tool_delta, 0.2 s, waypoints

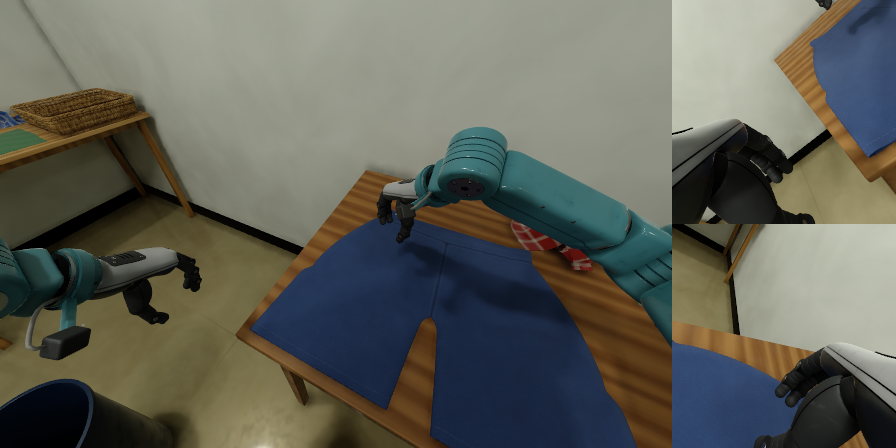R 118 344 356, 0 100 -1, -35 1 94, 44, tips 15 18 124, 21 77 126, 4 77 125. L -264 362 203, 0 100 0, -35 0 -94, 46, tips 15 -16 124, 21 -77 126, 4 -76 125. Base. Head -9 43. Camera 480, 0 68 73, 100 0 0

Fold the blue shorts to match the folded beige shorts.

R482521504499500493493t501510498i500492499m500496499 L516493501500500518493t500498500i500505500m500505500 B500500500
